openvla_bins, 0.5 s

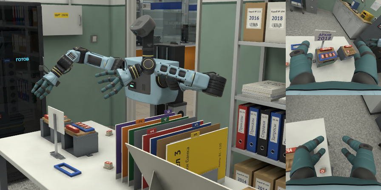R -553 -7 1921, -61 76 -20, -51 -19 84, 44, tips 19 -30 131, 19 30 131, -19 30 131, -19 -30 131. L -178 -41 1597, -92 39 -8, -29 -52 80, 112, tips 19 66 131, 19 -66 131, -19 -66 131, -19 66 131. Base. Camera 596, 1 -98 -21

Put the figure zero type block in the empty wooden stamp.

144 129 124 126 53 113 100 128 128 128 128 128 128 128 128 128 128 128 128 128 128 128 128 128 128 255 128 128 128 128 128 128 128 128 128 128 128 128 128 128 128
